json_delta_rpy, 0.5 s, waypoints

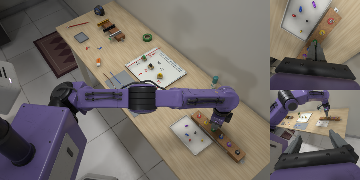R 402 -70 354, 18 88 -45, 95 -27 -17, 94. L 641 349 76, 0 0 -100, 36 93 0, 7. Camera 448 -180 1014, -16 58 -80, 98 16 -8

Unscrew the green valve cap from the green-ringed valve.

{"right": {"position": {"x": -0.4, "y": -0.3, "z": 0.2}}, "left": {"position": {"x": 0.9, "y": 0.2, "z": 1.0}, "rotation": {"roll": 0.2, "pitch": -0.2, "yaw": 72.0}, "grip": 0.00}}
